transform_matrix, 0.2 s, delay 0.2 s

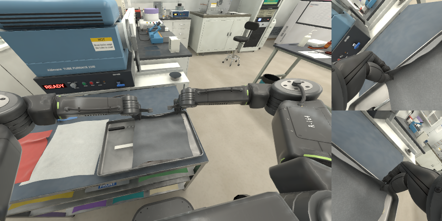R 552 -162 39, 0 0 -100, 100 0 0, 1, tips 13 28 106, 18 42 105, 3 42 106, -11 42 102, -23 41 92. L 553 51 38, 0 0 -100, -100 0 0, 1, tips 12 -29 106, 18 -42 105, 3 -42 106, -11 -42 103, -23 -41 92. Base. Camera 134 -16 504, 68 -13 -72, -19 -98 0
right matrix: 0.001 1.000 0.001 0.552 1.000 -0.001 -0.003 -0.162 -0.003 0.001 -1.000 0.039; gripper: 0.001; thumb: 0.013 0.028 0.106; index: 0.018 0.042 0.105; middle: 0.003 0.042 0.106; ring: -0.011 0.042 0.102; little: -0.023 0.041 0.092
left matrix: -0.004 -1.000 -0.003 0.553 -1.000 0.004 0.002 0.051 -0.002 0.003 -1.000 0.038; gripper: 0.001; thumb: 0.012 -0.029 0.106; index: 0.018 -0.042 0.105; middle: 0.003 -0.042 0.106; ring: -0.011 -0.042 0.103; little: -0.023 -0.041 0.092
base: 0.000 0.000 0.000

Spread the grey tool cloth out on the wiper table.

right matrix: 0.002 1.000 0.000 0.553 1.000 -0.002 -0.002 -0.161 -0.002 0.000 -1.000 0.042; gripper: 0.000; thumb: 0.013 0.036 0.104; index: 0.018 0.037 0.103; middle: 0.003 0.040 0.104; ring: -0.010 0.040 0.102; little: -0.023 0.041 0.091
left matrix: -0.003 -1.000 -0.002 0.553 -1.000 0.003 0.002 0.051 -0.002 0.002 -1.000 0.041; gripper: 0.000; thumb: 0.013 -0.038 0.104; index: 0.017 -0.038 0.103; middle: 0.003 -0.040 0.104; ring: -0.011 -0.040 0.102
